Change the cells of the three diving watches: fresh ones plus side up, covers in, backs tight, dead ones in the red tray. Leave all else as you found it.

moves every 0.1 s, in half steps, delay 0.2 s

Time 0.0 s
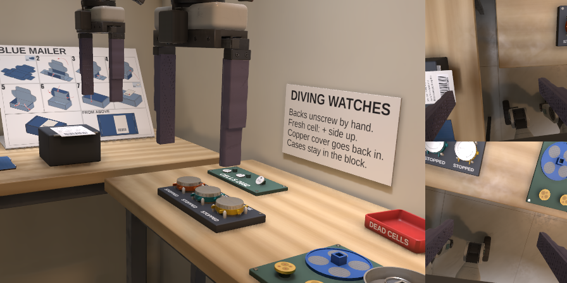C512 R495534388500600500559500420128e494478314 L444529483500600500560500420128e370471490

hold
B500500496
B500500484
B500500468
R501500496 L502500498 B500500454
L503500496 B500500443
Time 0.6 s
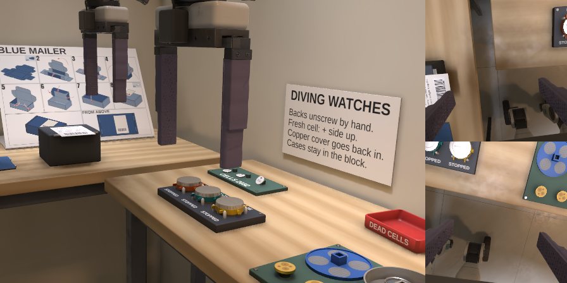C512 R496534383500600500555500417128e491478308 L450529479500600500556500417128e376471489

R500500498 B500500435
B500500431
B500500431
L502500500 B500500435
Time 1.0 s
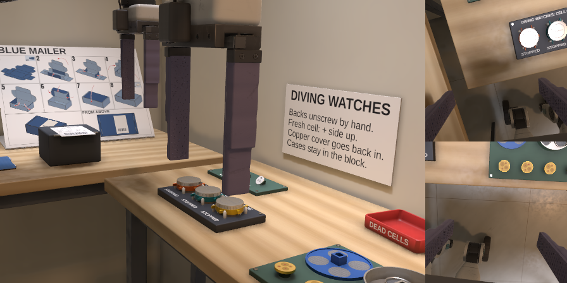C512 R497534358500600500538500408128e479478286 L471529461500600500539500408128e401471486

B500500443
B500500455
L498500502 B500500468
R500500502 B500500484
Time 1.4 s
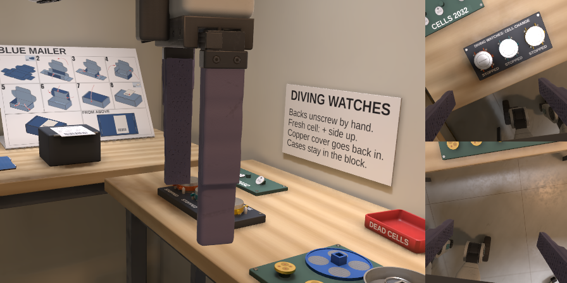C512 R495534335500600500522500402128e463478268 L487529442500600500522500402128e422471478

R501500504 L497500504 B502500499
B506500513
B511500526
L502500502 B516501537
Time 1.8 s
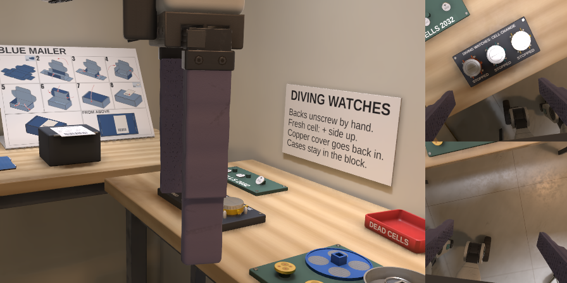C512 R495534334500600500520500402128e464478267 L489528441500600500521500402128e425471478

B521501547
R500500502 B526501556
R502500502 L500502502 B529501564
R502500502 B531502570
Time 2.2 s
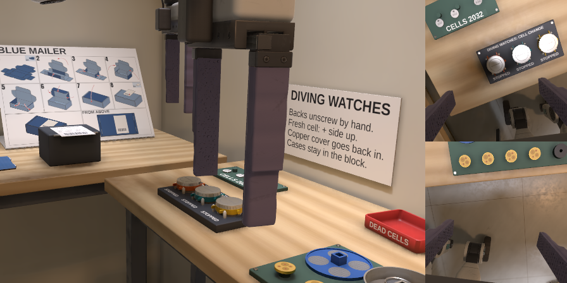C512 R507534354500600500534500406128e484478284 L485528459500600500534500406128e416471487

B533503574
R498500502 B534503575
B534502574
R500500500 B532502572
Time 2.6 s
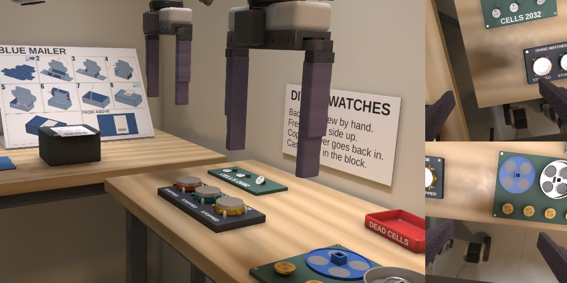C512 R519534390500600500554500416128e513478316 L474529487500600500554500416128e401471499

B530502568
B527502561
B523501552
R500500498 B519501542
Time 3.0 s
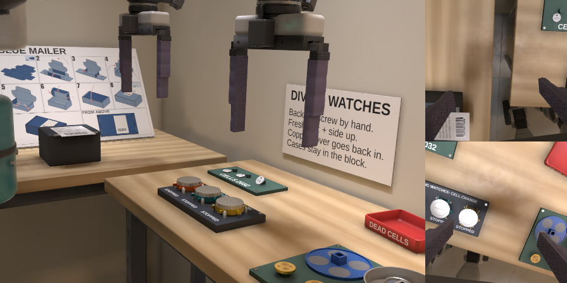C512 R522534424500600500570500429128e532478350 L459529510500600500571500429128e384471506

L500498498 B514500532
R500500498 B509500520
R501500496 B504500508
L502498498
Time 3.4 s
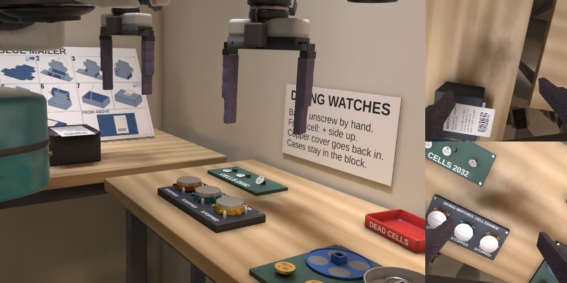C512 R522534441500600500577500436128e539478368 L450529520500600500577500437128e376471508

hold
hold
hold
R497500495500520500500 L495500503
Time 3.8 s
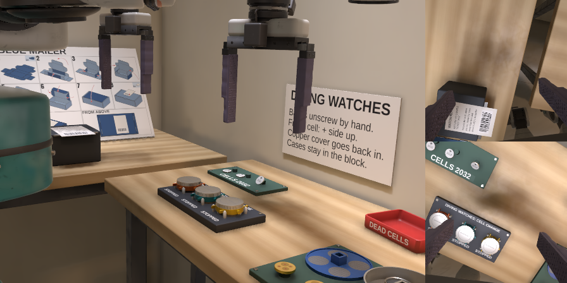C512 R522534440500600500577500436128e539478368 L450528520500600500577500437128e376471508

R493500491500546500460 L493500507
R488500488500570500460 L488500510
R484502485500590500460 L484500511
R485504481500602500500 L486500510
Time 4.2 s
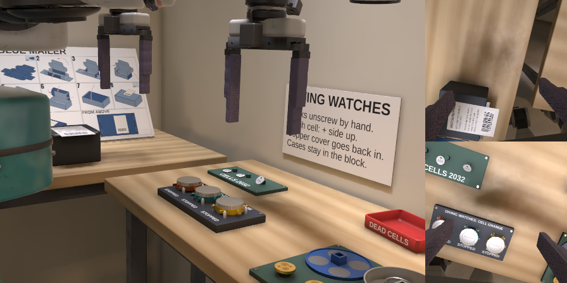C512 R520534439500600500553500415128e539478367 L448528521500600500577500437128e375471508

R485506481500606500460 L490500509
R483508481500608500460e500492486 L495500505
R483510481500608500465
R485508483500608500500
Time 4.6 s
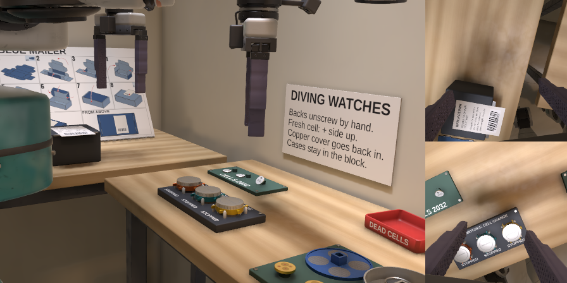C512 R517536435501600500477500403088e540477364 L446528523500600500577500437128e373472508

R485512483502608502500
R485514483502608502500
R485516483500608500500
R486518485500608500500e499496492
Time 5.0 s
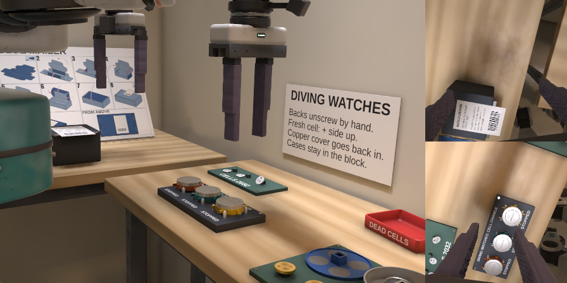C512 R513538431500600500413500451053e540478361 L446528523500600500578500437128e373472508

R488520488500608500500
R490520488500608500500
R492520488500608500500
R491522490502610500500
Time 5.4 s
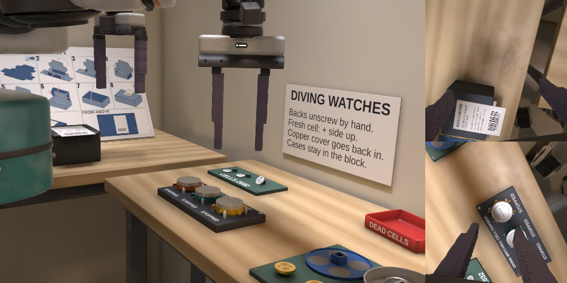C512 R511542428501600500405501531053e540478359 L446528523500600500577500437128e373472508

R491524492502610500500
R493524493500608500500e500500498
R497524495500606500500
R497524495500602500500
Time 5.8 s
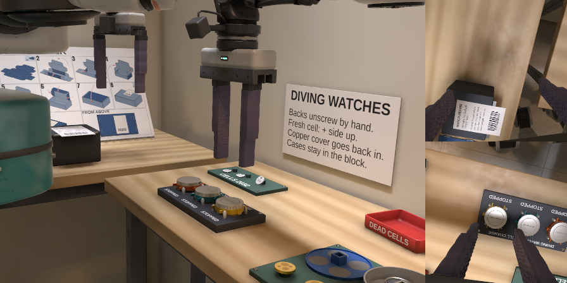C512 R509547426500600500459500591053e540479358 L446528523500600500577500437128e373472508

R497524495500596502500
R498518498500582500500
R498516498500566500500
R498512500500550500500
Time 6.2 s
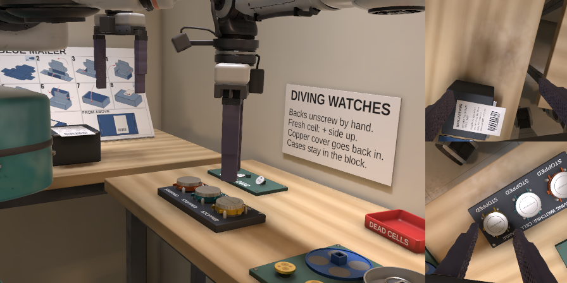C512 R508552425500600500529500596053e540481358 L446528523500600500577500437128e373472508

R500508500500536500500
R500508500500518500500
R500508500500506500500
R500506500
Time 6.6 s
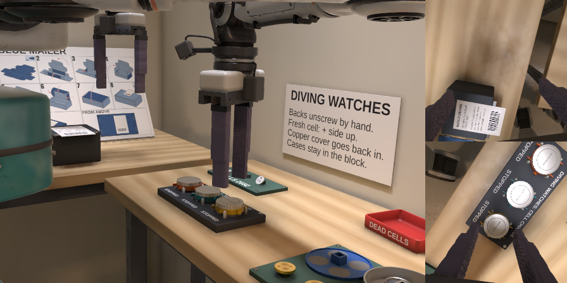C512 R508555425500600500554500584053e540483358 L446528523500600500577500437128e373472508

hold
R500502500
hold
R500500500
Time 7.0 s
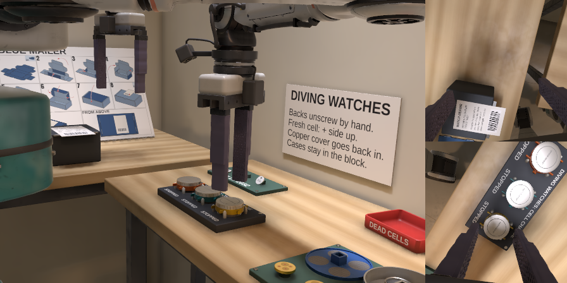C512 R508556425500600500555500584053e540483358 L446528523500600500577500437128e373472508

hold
R500500500
R500508500
R502516500e500502500
R502524500e502504500
R500526502e499508504
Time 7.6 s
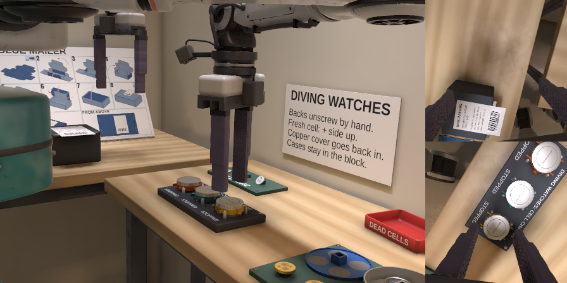C512 R508557425500600500555500584053e540484358 L446528523500600500577500437128e373472508

R500522502e502506500
R500516500
R500510500
R500506500
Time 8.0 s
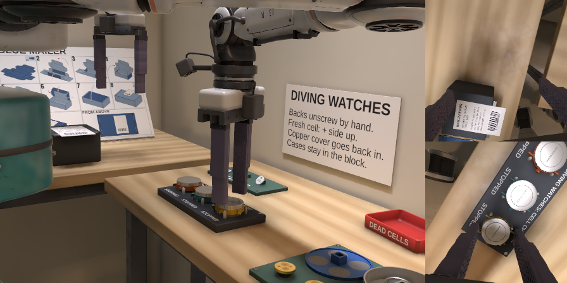C512 R508562425500600500555500584053e540485358 L446529523500600500578500437128e373472508

R500504500
hold
hold
R500500500500500500460
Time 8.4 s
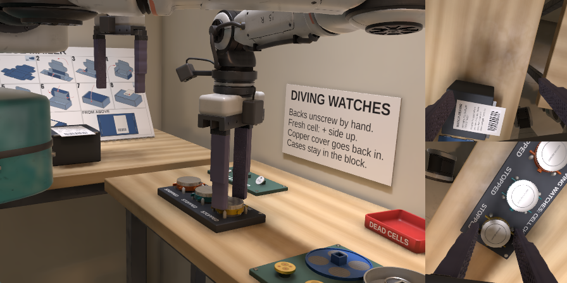C512 R508563425500600500555500584053e540485358 L446528523500600500577500437128e373472508

R500500500500500500460
R500500500500500500460
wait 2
R500500500502500500490
R500500500500500500490
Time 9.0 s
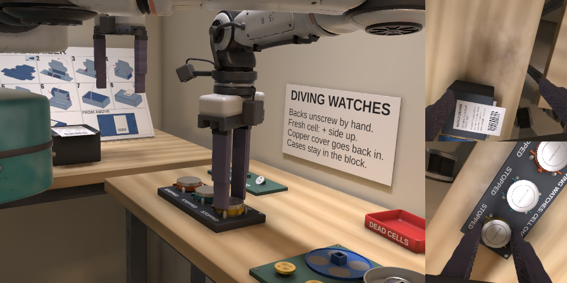C512 R508563425500600500555500584044e540485358 L446528523500600500577500437128e373472508

R500500500500500500490
hold
hold
hold
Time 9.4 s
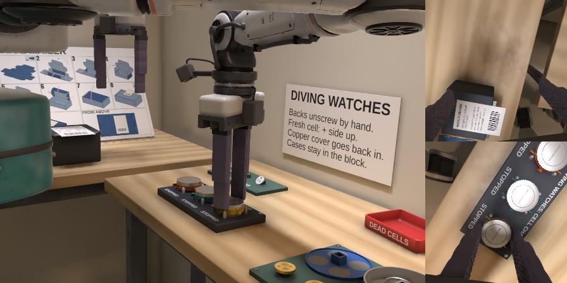C512 R508563425500600500555500584044e540485358 L446528523500600500577500437128e373472508

hold
R500500500500454500500
R500500500500408500500
R500500500500392500500
R500500500500390500500e500494502
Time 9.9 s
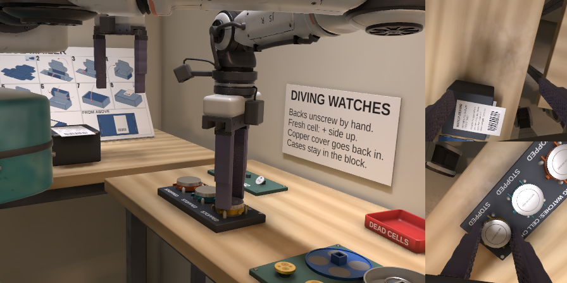C512 R508563425500600500524500597044e540486358 L446528523500600500577500437128e373472508

R500500500500390500500
R500500500500392500500
R500500500500392500500
R500500500500392500500e502494500
